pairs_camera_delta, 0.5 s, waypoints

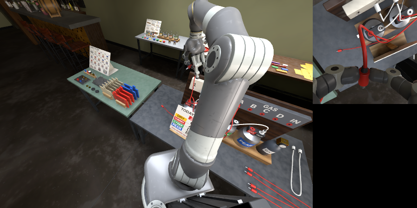R 225 -241 681, 12 64 76, 44 65 -61, 11, tips 0 -19 157, 30 108 170, 0 15 159, -30 100 174. Base. Camera 1669, 0 -64 -77

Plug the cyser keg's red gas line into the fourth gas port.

position x=+10 y=-11 z=-28 rotation rx=+2.8 ry=+17.6 rz=+19.7 grip=-11 thumb thumb_x=+0 thumb_y=+13 thumb_z=-7 index index_x=+0 index_y=+0 index_z=-1 middle middle_x=+0 middle_y=-21 middle_z=-13 ring ring_x=+0 ring_y=+0 ring_z=+0 | base forward=+0 left=+0 turn_left=+0.0
